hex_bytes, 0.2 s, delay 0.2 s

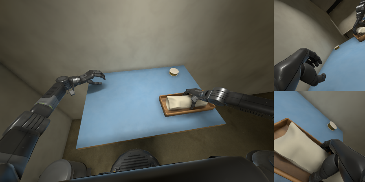R 348 570 375, -1 100 1, -16 -2 99, 89, tips 15 -6 125, 21 99 126, 4 98 126, -13 99 122, -27 96 107. L -250 511 508, 63 71 32, -61 71 -35, 31, tips 15 -24 124, 21 -70 125, 4 -70 125, -13 -69 121, -27 -72 109. Base. Head -7 50. Camera 614, 0 78 63, 100 0 0

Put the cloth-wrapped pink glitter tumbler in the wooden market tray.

80A7AC64D800800800118800800800800800800800800800800800800800800800800800800800800800AE9800800800800800800800800800800800800800800800800800800800800
